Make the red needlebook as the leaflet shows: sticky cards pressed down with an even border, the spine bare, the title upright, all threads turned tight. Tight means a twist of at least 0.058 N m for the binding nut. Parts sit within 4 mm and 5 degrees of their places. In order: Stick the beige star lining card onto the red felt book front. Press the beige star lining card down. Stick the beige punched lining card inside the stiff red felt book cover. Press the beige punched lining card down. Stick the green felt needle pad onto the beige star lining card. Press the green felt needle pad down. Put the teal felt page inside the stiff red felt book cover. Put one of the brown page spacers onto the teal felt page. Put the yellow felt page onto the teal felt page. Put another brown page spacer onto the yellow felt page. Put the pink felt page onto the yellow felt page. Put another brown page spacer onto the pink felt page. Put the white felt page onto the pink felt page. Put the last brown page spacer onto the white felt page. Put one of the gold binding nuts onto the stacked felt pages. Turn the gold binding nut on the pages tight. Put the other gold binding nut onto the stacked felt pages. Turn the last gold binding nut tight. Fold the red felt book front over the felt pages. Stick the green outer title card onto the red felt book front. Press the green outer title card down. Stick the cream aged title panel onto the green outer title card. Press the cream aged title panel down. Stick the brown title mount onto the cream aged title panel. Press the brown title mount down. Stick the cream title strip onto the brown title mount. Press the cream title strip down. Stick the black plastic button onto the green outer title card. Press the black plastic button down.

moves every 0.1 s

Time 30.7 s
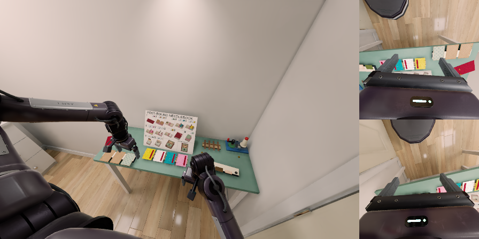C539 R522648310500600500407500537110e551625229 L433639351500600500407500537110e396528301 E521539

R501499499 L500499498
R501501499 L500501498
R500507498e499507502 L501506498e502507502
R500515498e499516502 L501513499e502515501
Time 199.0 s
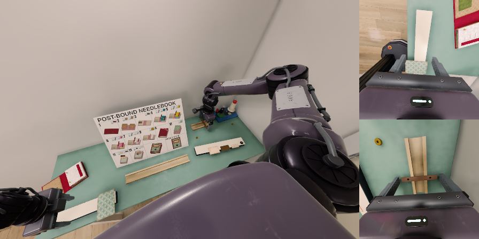C551 R546666377500600500466500594108e585552331 L396642257500600500467500595070e378547191 E471552

hold
R500499499
R500499499500500500484
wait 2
R501499499
hold
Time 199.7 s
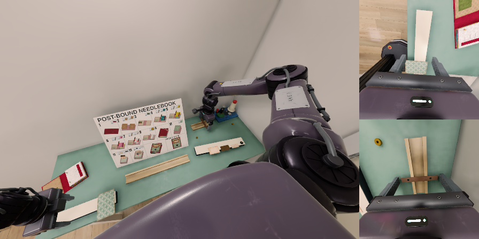C551 R546666377500600500466500594107e585552331 L396642257500600500467500594070e378547191 E471552

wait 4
R500499499500500500493
hold
hold
R500487500
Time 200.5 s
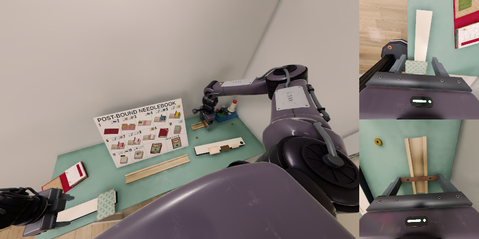C551 R546666377500600500466500594098e585552331 L396642257500600500467500595070e378547191 E471552

R500474497
R501470483
R501473467
R500484453
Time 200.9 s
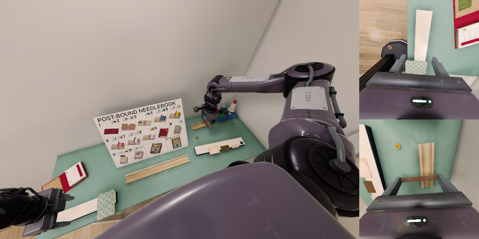C551 R546653367500600500466500594098e593548326 L396642257500600500467500595070e378547191 E471552

R499495444
R497499442
R493499442500499500500
R484498445
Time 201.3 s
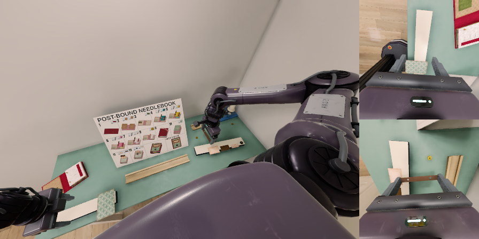C551 R543653342500600501465499594098e603549317 L396642257500600500467500594070e377547191 E471552

R473496449499499500500e489499510
R462494458e473496525
R454493467e459495533
R449493474e448496535
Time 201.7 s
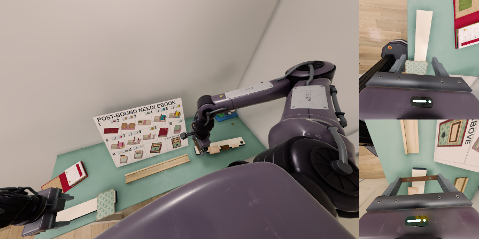C551 R525650325501600500465500594098e593547326 L396641257500600500467500595070e378546191 E471552

R446492479e442499532
R450493483500499500500e444499524
R457493485
R469494489
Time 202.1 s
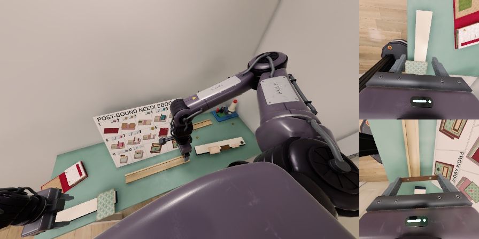C551 R504646319501600500464500593098e569546338 L397641257500600500467500595070e378546191 E471552

R481497493
R493499497
R500499500500500501500
hold
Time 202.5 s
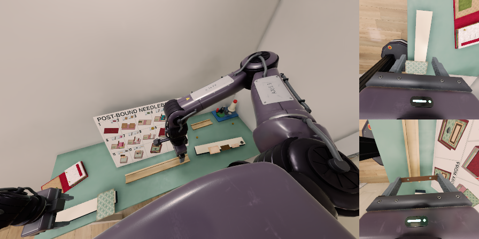C551 R500646318500600500464500593098e563546339 L397641257500600500467500595070e378546191 E471552

R501500500
hold
B502506506
B504517517
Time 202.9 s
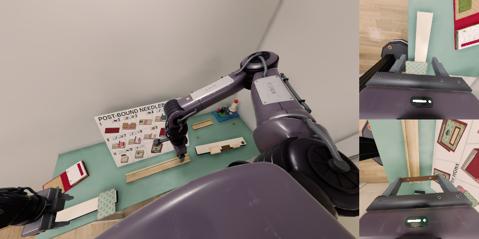C552 R499646317500600500464500593098e563546338 L396640257500600500467500594070e377546191 E471552

B507530529
B509540539
B511548547
B511553552
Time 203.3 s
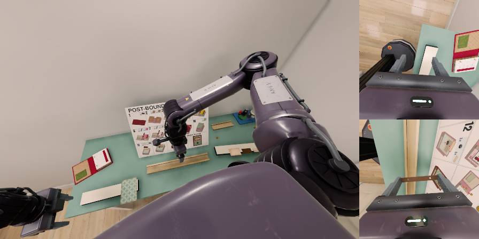C552 R500646317500600500464500593098e568546338 L396641257500600500467500594070e380547193 E471552

B511554554
B511553552
B510549548
B509542542
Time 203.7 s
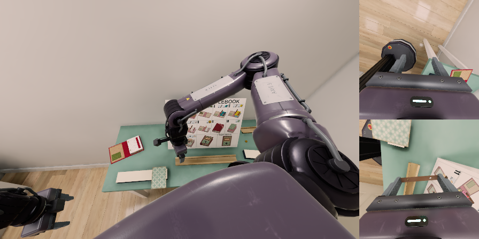C551 R501646318501600500464500593098e569546339 L397641257500600500467500594070e381547193 E471552

B507533534
B505522523
B502510511
hold
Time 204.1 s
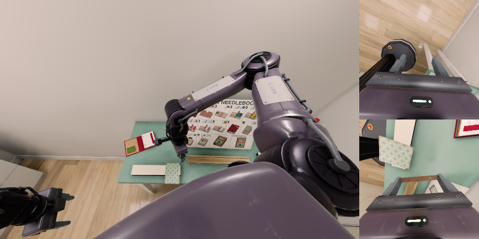C551 R502646318501600500464500593098e566546339 L398641258500600500467500594070e380546192 E472552

hold
hold
hold
hold
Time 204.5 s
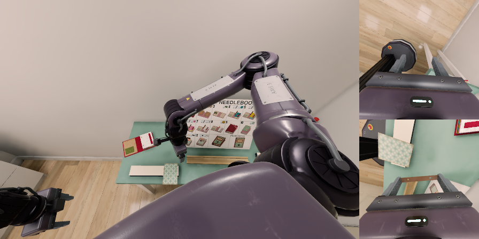C551 R500646318500600500464500593098e563546339 L396641257500600500467500595070e378546191 E471552

hold
hold
hold
hold
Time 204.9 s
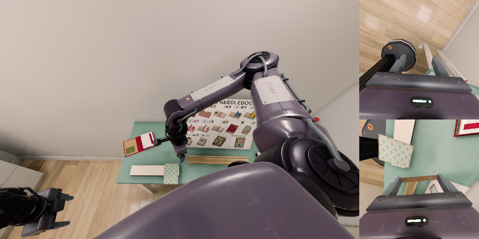C551 R500646318500600500464500593098e563546339 L397641257500600500467500594070e378546191 E471552

R491501504
R479502509
R468503514
R460504518
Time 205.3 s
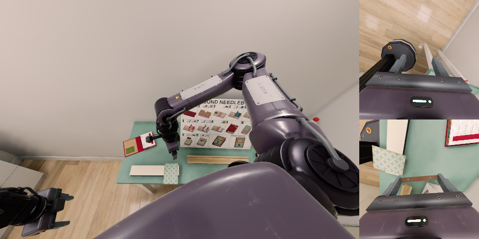C551 R489647323501600500464500593098e555547340 L396641257500600500467500594070e378546191 E471552

R455504520
R453505521
R452505522
R452505522500499501500
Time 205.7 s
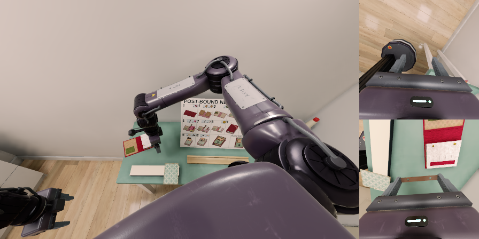C551 R468650333501600500463501593098e537549339 L397641257500600500467500595070e378546191 E471552

R453505522
R455506522
R462511518
R473517513
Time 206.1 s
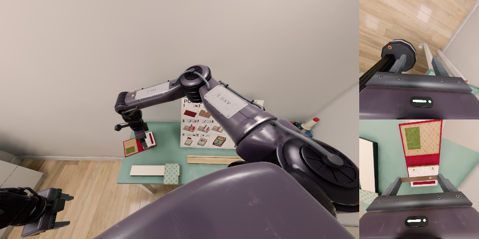C551 R449654341500600499463501593098e518553332 L397641257500600500467500594070e379546191 E471552

R487517507
R498514502
R502508501
R503502500
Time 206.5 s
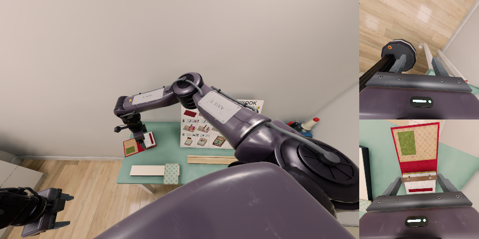C551 R447660343500600500463500593098e512557329 L397641257500600500467500595070e378546191 E471552

hold
hold
hold
R502501500
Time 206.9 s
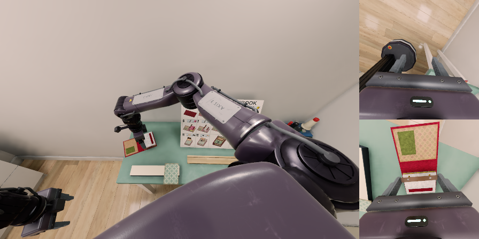C551 R447660343500600500463500593098e513557329 L397641257500600500467500595070e379546191 E471552

R502504500
R502504500
R501503500
R501502499
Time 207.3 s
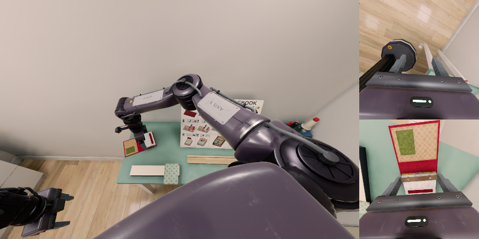C551 R447662343500600500463500593098e512558329 L397641257500600500467500594070e379546191 E471552

R502502499
R502503499
R502503500
hold
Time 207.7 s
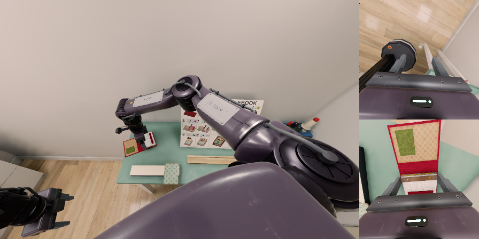C551 R447663343500600500463500593098e512559329 L397641257500600500467500594070e379546191 E471552

R502500499
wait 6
R502499499
hold
hold
hold
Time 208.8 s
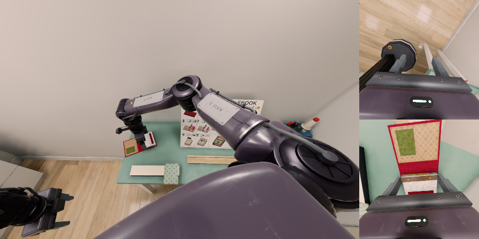C551 R447663343500600500463500593098e512559329 L397641257500600500467500595070e379546191 E471552

R502499500500500500510
R502499500500500500507
hold
hold
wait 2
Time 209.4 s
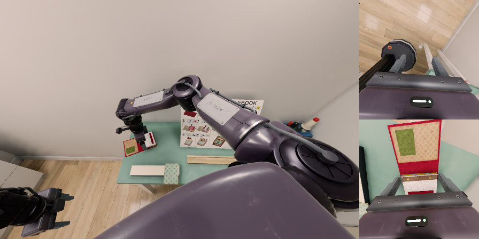C551 R447663343500600500463500593105e512559329 L397641257500600500467500595070e379546191 E471552

hold
hold
R501486499
R503473498500503500500
R514473496500516500500
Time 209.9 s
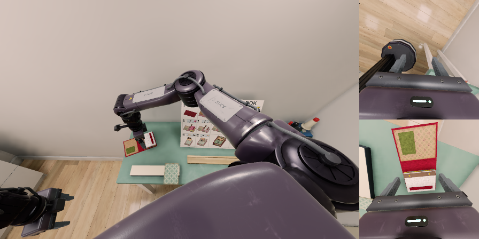C551 R448656343500600500468500595105e514556330 L397641257500600500467500595070e379546191 E471552

R525480492500530500460
R530489491500537500460
R532497490500540500460
R532500490500541500500e530507509
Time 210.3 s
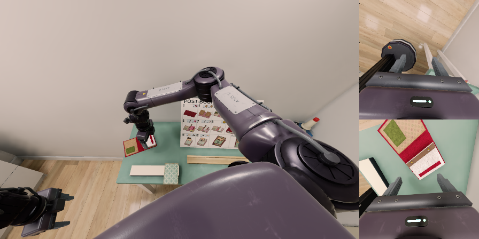C551 R459652339500600500517500599095e528556336 L397641257500600500467500595070e378546191 E471552

R531500490500541500460e530505507
R531499489500541500460e527499506
R532499489499541499460e525500504
R532499490499541500500e529502503
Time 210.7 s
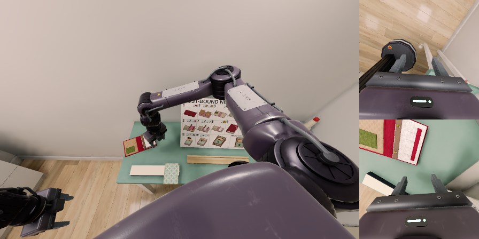C551 R474652334500600500578500563064e542557339 L397641257500600500467500594070e379547191 E471552

R532500490500541500500e526498502
R532500490500541499500e525498501
R532499491500541500500e527503499
R532500492499541500500e530504498
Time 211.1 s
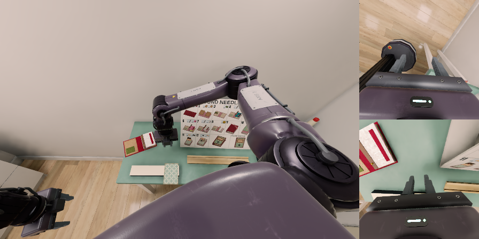C551 R488652330500600500600500505026e555557339 L397641257500600500467500595070e378546191 E471552

R532499493499541500500e528494498
R533499494500541500500e527495496
R532498495500541500500e529499494
R532498496499541500500
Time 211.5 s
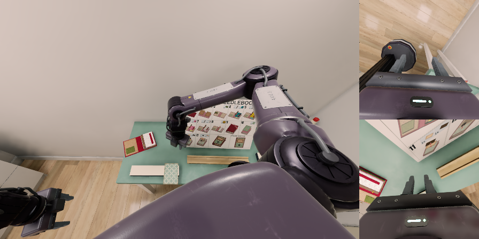C551 R500652327500600500587501451026e568556337 L397641257500600500467500594070e378546191 E471552

R532498498500541500500
R533498499500541499500
R533497500499541499500
R533497501500541500500
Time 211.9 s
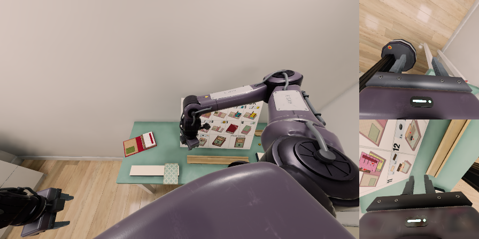C551 R516650327500600500534500406026e583556332 L396641257500600500467500594070e378546191 E471552

R532497501500540500500
R532496502500540500500e529493482
R533496503500541500500
R532496504500541500500
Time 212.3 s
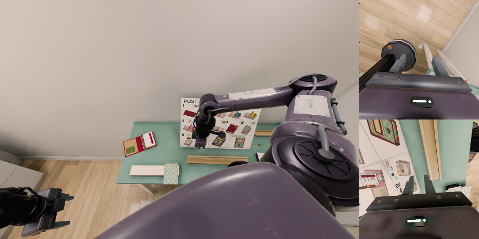C551 R530649328500600500471500404026e597554322 L396641257500600500467500594070e378546191 E471552

R532496504500541500500
R532496503499540500500
R533497503499540500500
R533497504500541500500
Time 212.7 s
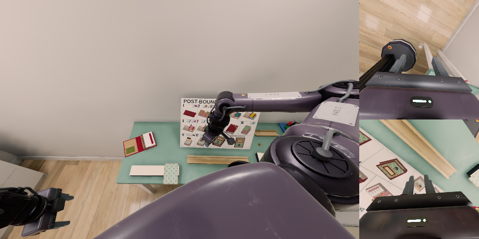C551 R545648330499600500420499440026e609552311 L396641257500600500467500594070e378546191 E471552

R532496504500540499500
R529496503500537499500
R526497503500533500500
R519498502500524500500
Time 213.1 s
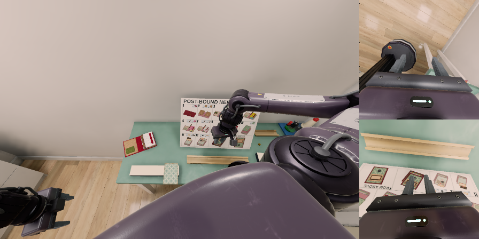C551 R557646332500600500401500490026e616549300 L396641258500600500467500594070e378546191 E471552

R512498500500515500500
R506499500500507500500
hold
hold
hold
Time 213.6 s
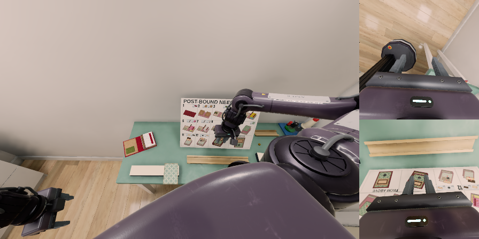C551 R559646332500600500400500499026e617548297 L396641258500600500467500594070e378546191 E471552

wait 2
R499499499
hold
R499500499
hold
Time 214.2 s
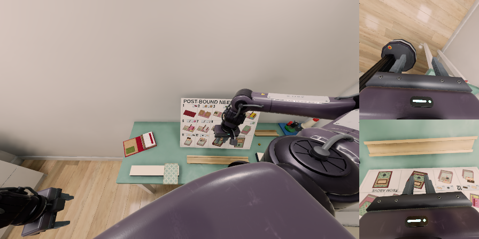C551 R559646332500600500400500499026e617548297 L396641258500600500467500595070e378546191 E471552

hold
hold
B499496496
B495485485
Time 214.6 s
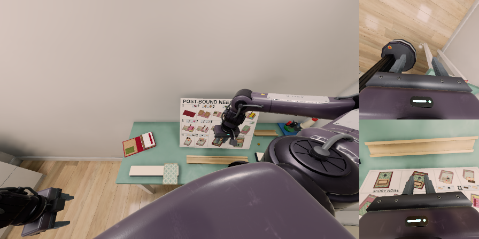C551 R559646332500600500400500499026e617548298 L397641258500600500467500594070e378546191 E471552

B489471471
R506501500 B484460460
B482454454
B483456456
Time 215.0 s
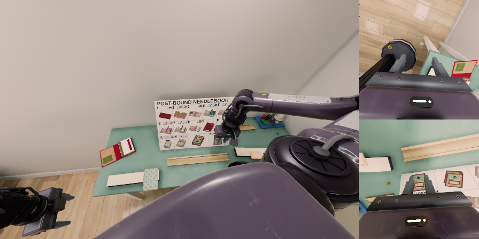C551 R559647331500600499400500499026e613548298 L397640257500600500467500595070e375546188 E471552

B486465465
B491479478
hold
R494497498501500499500
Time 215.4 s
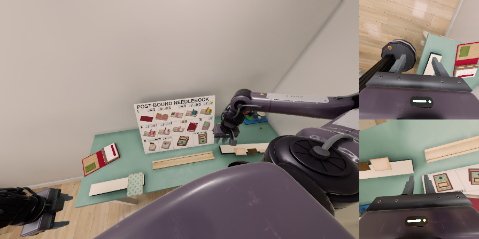C551 R557646331499600500400499499026e615548298 L394641257500600500467500594070e376547191 E471552

hold
hold
R506501500
hold
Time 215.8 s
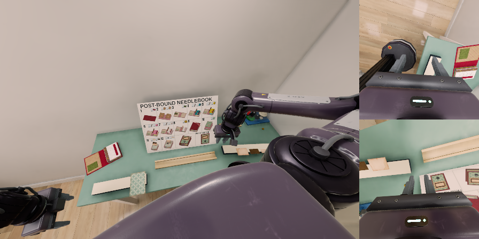C551 R559646332500600500400500499026e617548297 L396641257500600500467500595070e378546191 E471552

hold
hold
hold
hold
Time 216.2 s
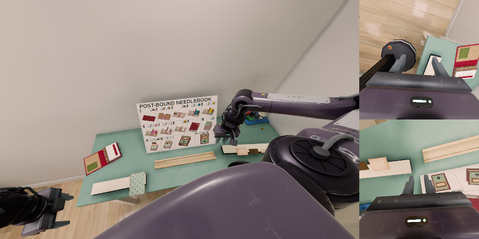C551 R559646332500600500400500499026e617548297 L396641258500600500467500594070e378546191 E471552

R511500504501500500500
R524501510502500500500
R536502516502500500500
R545503521503500500500
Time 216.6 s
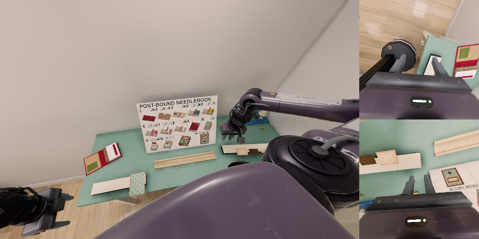C551 R568647336500600502400500499026e619546292 L396641257500600500467500595070e378546191 E471552

R550503523504500500500
R551503523504500500500
R552503524504500500500e504499487
R552503524504500500500
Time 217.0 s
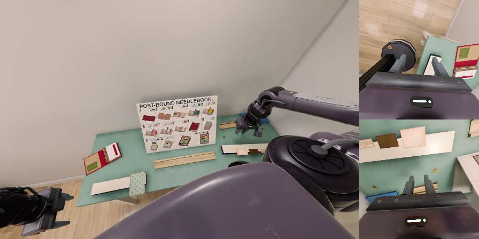C551 R594649348500600508400500499026e622544284 L396641258500600500467500594070e377546191 E471552

R552502524504500500500
R551502524504500500500
R551503525504500500500
R551503524504500499500
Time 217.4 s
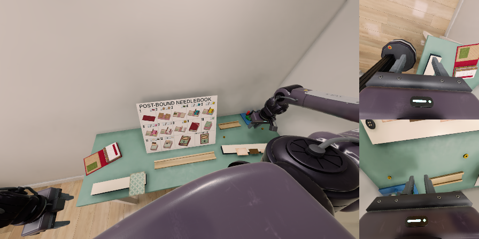C551 R614650358499599513400499499026e621543285 L396641258500600500467500595070e377546191 E471552

R552502524504500499500
R550502523504500500500
R546503521504500500500
R539504518504501499500
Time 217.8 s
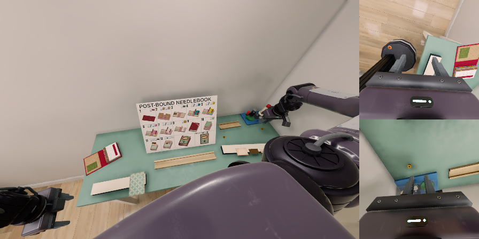C551 R638652369499598519400499499026e619546292 L396641258500600500467500594070e377546191 E471552

R526505511
R513506505
R504504501
hold
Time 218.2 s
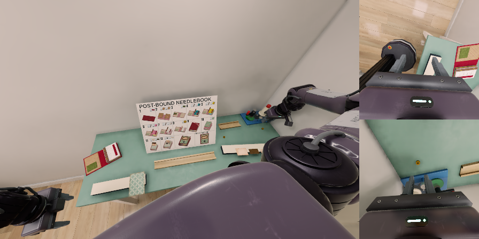C551 R644655372500598520400500499026e616548297 L396641257500600500467500595070e377546191 E471552

R500499498
hold
R500501498
R500510493
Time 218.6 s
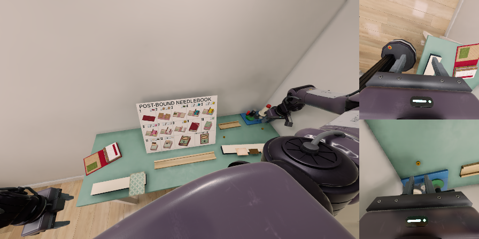C551 R644656372500598521400500499026e616548298 L396641257500600500467500594070e377546191 E471552

R500519489501499500500
R500520489
R500517492
R499513495
